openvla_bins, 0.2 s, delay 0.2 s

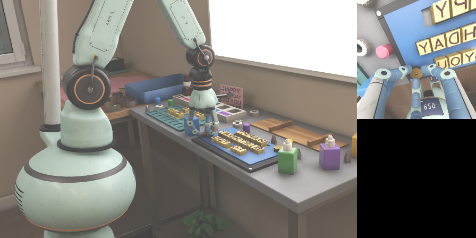R 89 43 1244, 9 94 32, -34 33 -88, 23, tips 0 -20 146, 17 9 146, -17 8 146. Base. Camera 471, -9 -95 -31

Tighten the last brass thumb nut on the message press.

128 128 128 125 99 118 54 128 125 129 131 130 129 124 130 129 128 128 128
